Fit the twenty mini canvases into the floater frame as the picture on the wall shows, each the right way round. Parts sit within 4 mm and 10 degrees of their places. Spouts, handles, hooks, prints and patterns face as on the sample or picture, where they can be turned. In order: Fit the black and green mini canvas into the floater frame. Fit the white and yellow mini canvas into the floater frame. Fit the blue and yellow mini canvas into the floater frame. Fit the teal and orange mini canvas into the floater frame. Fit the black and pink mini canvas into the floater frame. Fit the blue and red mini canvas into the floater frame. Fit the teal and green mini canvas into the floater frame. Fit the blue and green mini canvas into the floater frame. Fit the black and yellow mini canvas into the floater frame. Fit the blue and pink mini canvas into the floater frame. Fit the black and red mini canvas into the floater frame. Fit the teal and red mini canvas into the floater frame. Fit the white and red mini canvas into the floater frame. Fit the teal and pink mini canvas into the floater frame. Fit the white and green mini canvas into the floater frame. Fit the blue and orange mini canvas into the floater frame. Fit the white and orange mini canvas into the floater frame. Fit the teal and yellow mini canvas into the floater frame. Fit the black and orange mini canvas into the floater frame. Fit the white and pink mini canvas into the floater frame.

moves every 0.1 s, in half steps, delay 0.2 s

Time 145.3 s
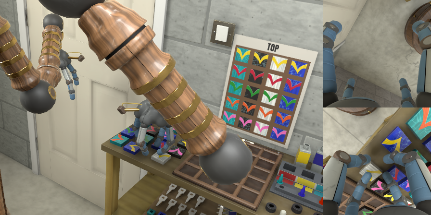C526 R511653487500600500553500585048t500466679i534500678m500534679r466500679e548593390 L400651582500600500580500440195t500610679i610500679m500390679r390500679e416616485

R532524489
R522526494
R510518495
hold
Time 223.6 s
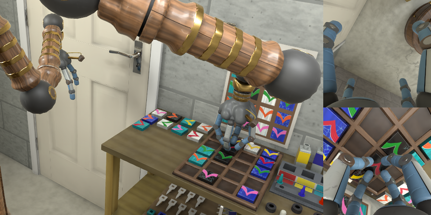C526 R581654503500600500414500552031t500475678i526500679m500525678r472500679e574551404 L400651582500600500580500440195t500610679i610500679m500390679r390500679e415616485

hold
hold
R497500500t500508496i486500493m500487493r515500492
Rt500502498i494500496m500495497r507500496
R497498500t500494500i504500499m500505499r497500499
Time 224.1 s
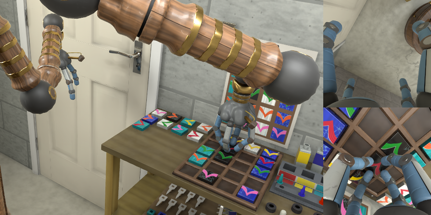C526 R581655503500600500414500551031t500475678i526500679m500525678r472500679e574552404 L400651582500600500580500440195t500610679i610500679m500390679r390500679e415616485

R497492500t500492501i507500500m500508501r494500500
R490484502500496500500t500492501i508501501m500510501r493501500
R478476506500490500500t500496501m500506501r495500501
R454472517500478500500i502500500
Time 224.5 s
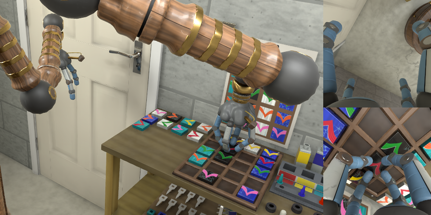C526 R581654503500600500414500551045t500467679i532500678m500532678r468500678e574551404 L400651582500600500580500440195t500610679i610500679m500390679r390500679e415616485

R432470526500464500500e501484528
R406478536500450500500e499482545
R387488542500440500500r501500500e493488560
R378496545500436500500e487496570
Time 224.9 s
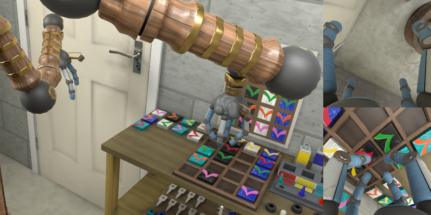C526 R567648509500600500404500527049t500466679i534500678m500534679r466500679e574548409 L400651582500600500580500440195t500610679i610500679m500390679r390500679e415616485

R380498546500436500500e483498574
R381498545500436500500m500499500e477498580
R380498544500436500500i500500501e473498582
R380498544500438500500e469498583
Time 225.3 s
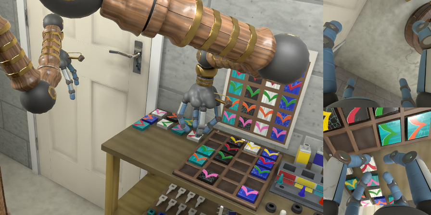C526 R544648518500600500401500484049t500466679i534500678m500534679r466500679e571546425 L400651582500600500580500440195t500610679i610500679m500390679r390500679e415616485

R380500544500438500500e462500588
R381504545500436503500e455502589
R384512545500438503500e449506587
R404524536501450501500e450514574
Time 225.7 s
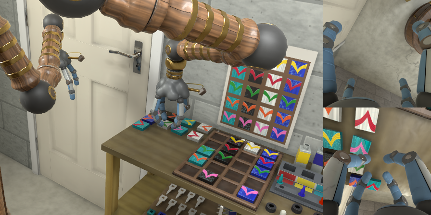C526 R518648528501600500420500439048t500466679i534500679m500533679r466500679e563545444 L400651582500600500580500440195t500610679i610500679m500390679r390500679e415616485

R427532525503462500500
R457526514501476501500
R479516505501490501500
R494508500
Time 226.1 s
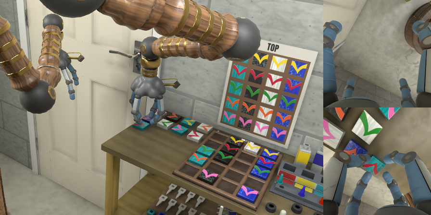C526 R499654536500600500447500415048t500466679i534500679m500533679r466500679e554548456 L400651582500600500580500440195t500610679i610500679m500390679r390500679e415616485

R500502497500500500500
hold
hold
hold
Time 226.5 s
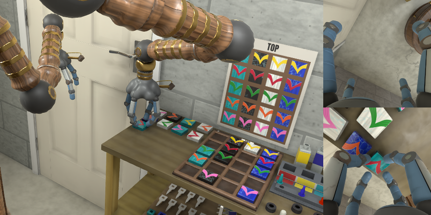C526 R498656537500600499449500414048t500466679i534500679m500533679r466500679e554549457 L400651582500600500580500440195t500610679i610500679m500390679r390500679e415616485

hold
hold
R501500496
hold
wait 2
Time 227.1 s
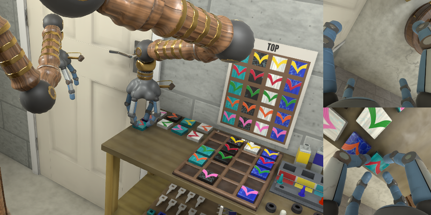C526 R498656536500600499449500414048t500466679i534500679m500533679r466500679e554549456 L400651582500600500580500440195t500610679i610500679m500390679r390500679e415616485

R499506499t500505500i494500500m500496500r505500500
R499512499
Rt500505500i494500499m500496500r505500500
Rt500501500i498500499m500496500r501500500
Rm500496500
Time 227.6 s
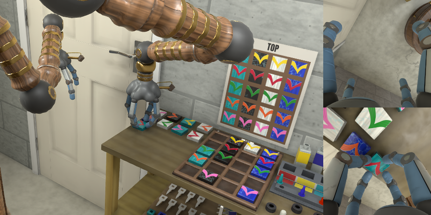C526 R498657536500600499449500414041t500470679i530500680m500530679r470500679e553550456 L400651582500600500580500440195t500610679i610500679m500390679r390500679e415616485

Rt500504498i494500497m500496498r506500497
Rt500507497i491500496m500494496r509500496
Ri492500497m500494497
R501496499i492500497m500495497r508500497
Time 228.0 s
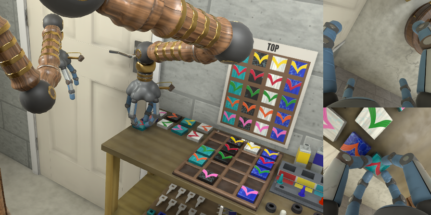C526 R498657536500600500449500414032t500474677i527500678m500526677r472500678e553550456 L400651582500600500580500440195t500610679i610500679m500390679r390500679e415616485

R503486497t500504498i490500496m500494497r509500496
R507472496500504500500i489500496m500492497r510500496
R515464492500512500500t500505498i488500495m500491496r511500495
R533462485500524500500t500506497i487500494m500490495r513500494
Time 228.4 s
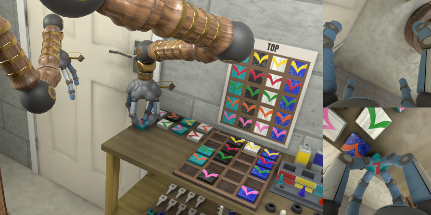C526 R499653536500600500447500415032t500474677i527500679m500526677r472500678e555549456 L400651582500600500580500440195t500610679i610500679m500390679r390500679e415616485

R556462478500536500500t500507497i486500493m500489495r514500494e533482462
R576470472500548500500t500508496i485500492m500488494r515500493e538486448
R591482467500558500500i484501491m500487493r516500492e539496435
R598492463500562500500t500509495i482501491m500486493r517500491e535504434
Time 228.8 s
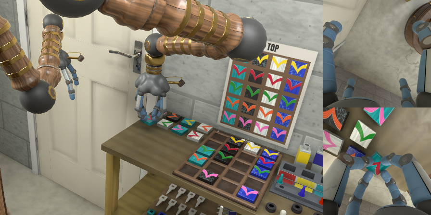C526 R510647532500600500427500431032t500474678i527499679m500526677r472500678e562545447 L400651582500600500580500440195t500610679i610500679m500390679r390500679e415616485

R598496463500562500500t500510495i481501490m500485492r518501491e530508433
R596498464500562500500t500511494m500484491r519501490e525510436
R596498464500564500500i480500489e521508440
R596498464499562499500
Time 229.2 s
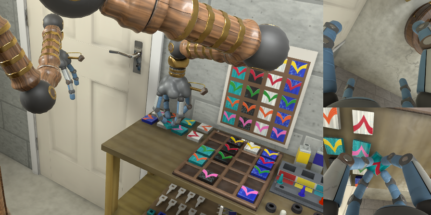C526 R534646523500600500402500478032t500474677i527500678m500526677r472500678e569546431 L400651582500600500580500440195t500610679i610500679m500390679r390500679e415616485

R596500464499562499500
R596502464500562500500
R592506466501560499500e510508454
R577518471500550497500
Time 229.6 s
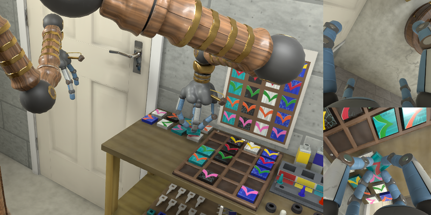C526 R553646516499600500402499520032t500474677i527500678m500526677r472500678e572549417 L400651582500600500580500440195t500610679i610500679m500390679r390500679e415616485

R556526478499538499500
R531524488500524500500
R515516492501510499500
R503508497500502497500
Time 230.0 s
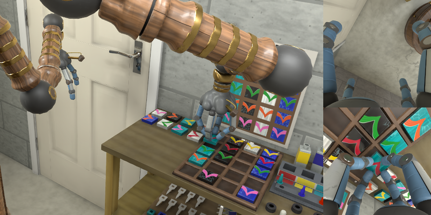C526 R567651511499600500413499549032t500474677i527500678m500526677r472500678e573552411 L400651582500600500580500440195t500610679i610500679m500390679r390500679e416616485

hold
R497498500
hold
hold
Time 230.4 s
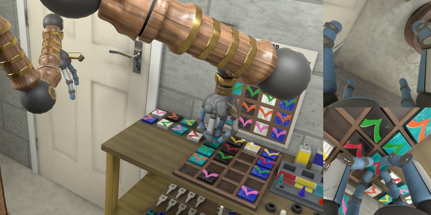C526 R567653511500600500413500550032t500474677i527500678m500526677r472500678e572552411 L400651582500600500580500440195t500610679i610500679m500390679r390500679e415616485

hold
hold
R496496502
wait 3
R496504499
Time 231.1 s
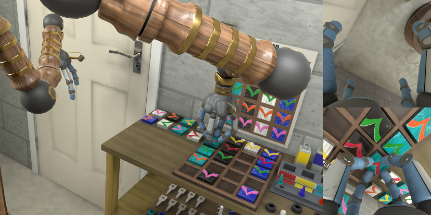C526 R567652511500600500413500550032t500474677i527500678m500526677r472500678e572552411 L400651582500600500580500440195t500610679i610500679m500390679r390500679e415616485

R496510499500502500500
R496510499
R497506500
hold
hold
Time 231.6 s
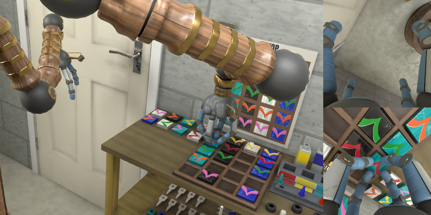C526 R567655511500600500414500550032t500474677i527500678m500526677r472500678e572554412 L400651582500600500580500440195t500610679i610500679m500390679r390500679e415616485

hold
R499498499t500509495i482500491m500486492r517500491
Rt500502498i492500495m500494496r508500495
Rt500495500i503500499m500504500r498500499
R497494500t500492502i507501501m500508502r494501501
R490486505t500491503i508500502r493500502
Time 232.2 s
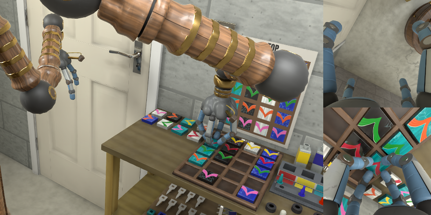C526 R567655511500600500414500550029t500474677i527500678m500523675r472500678e572554412 L400651582500600500580500440195t500610679i610500679m500390679r390500679e415616485

R482478513500498500500t500496501i506500501
R464476529500496500500t500499500i502500500r498500500
R446480546500496500500e490490554
R439502550500496500500
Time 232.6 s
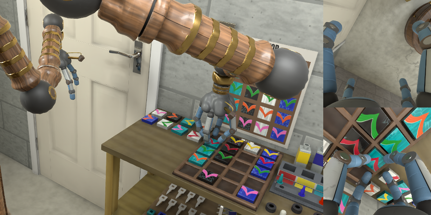C526 R563651515500600500413500549047t500466679i534500679m500533679r466500679e572553414 L400651582500600500580500440195t500610679i610500679m500390679r390500679e415616485

R446522546500496500500
R463528528
R482516513501498499500
R493506502
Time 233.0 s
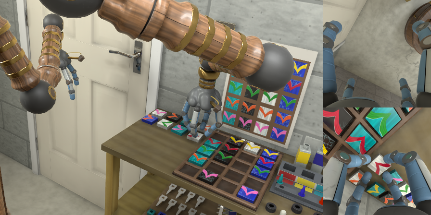C526 R553654524500600499412500547048t500466679i534500679m500533679r466500679e568555425 L400651582500600500580500440195t500610679i610500679m500390679r390500679e415616485

R496500499
hold
hold
R499506499t500503500i497500500m500497500r502500500
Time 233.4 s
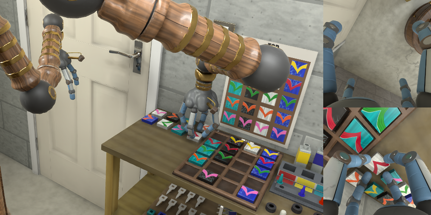C526 R552655525500600500411500547048t500466679i534500679m500533679r466500679e568555426 L400651582500600500580500440195t500610679i610500679m500390679r390500679e415616485

R499512499t500505500i495500500m500495500r504500500
R499510499t500505500i495500500m500495500r504500500
R499502499500500500500t500505500i495500500m500495500r505500500
Rt500501500i498500500m500499500r501500500
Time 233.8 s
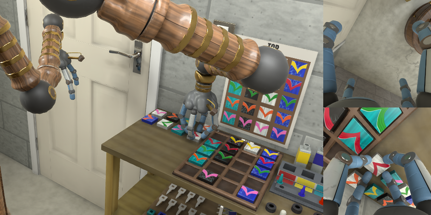C526 R552657525500600500411500546040t500470679i530500679m500530679r469500679e567556426 L400651582500600500580500440195t500610679i610500679m500390679r390500679e415616485

R499500499t500505498i493500497m499491496r507500497
Rt500504497i493500496
R499500499t500506497i492500496m500491496r508500497
R500494497i492500497m500492497r508500497
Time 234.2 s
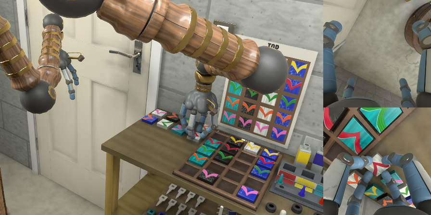C526 R552657525500600500411500546033t500474678i527500678m500527678r472500678e567556426 L400651582500600500580500440195t500610679i610500679m500390679r390500679e415616485

R500486497t500505498i491501496m500491496r509500496
R504472496500504500500i490501496m500490496r510501496
R510462493500512500500t500506498i489501495m500489495r511501495
R521460484500524500500t500507497i488501494m500488494r512501494e512480487
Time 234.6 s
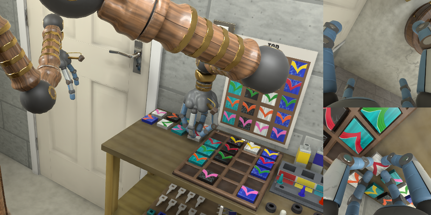C526 R553653524500600500413500549032t500475677i527499678m500526678r472499678e568555425 L400651582500600500580500440195t500610679i610500679m500390679r390500679e415616485

R532464475500536500500t500508496i486501493m500486493r514501493
R548472466500550500500t500509496i485501493m500485493r515501493
R557482460500560500500t500509495i484501492m500484492r516501492
R561490458500564500500t500510495i483501491m500483491r517501491
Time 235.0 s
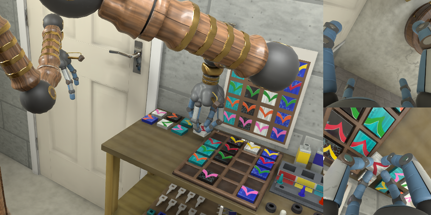C526 R560647520501600500428500569032t500475678i527499678m500526678r472499678e571552418 L400651582500600500580500440195t500610679i610500679m500390679r390500679e415616485

R561496458500566500500t500511495i482501491m500482491r518501491e504508460
R561498458500566500500t500512494i481501490m500481490r519501490e504506463
R561498456500564500500
R561498456500564500500
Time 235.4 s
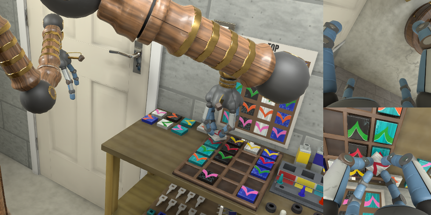C526 R573646511500600500470500595031t500475678i527499678m500526678r472499678e572554408 L400651582500600500580500440195t500610679i610500679m500390679r390500679e415616485

R561498458499564499500
R560502460499564499500e498510473
R558508459500564500500e496512475
R548516466500552500500e494516483
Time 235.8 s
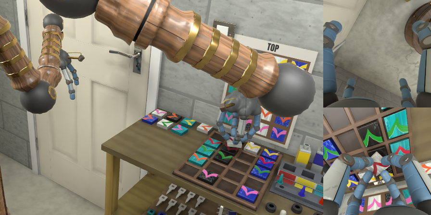C526 R587646501500600500519500598031t500475678i527499678m500526678r472499678e572557399 L400651582500600500580500440195t500610679i610500679m500390679r390500679e416616485

R536524473499538499500e493518493
R518524484500524497500e494516500
R507516493500512497500
R500506497
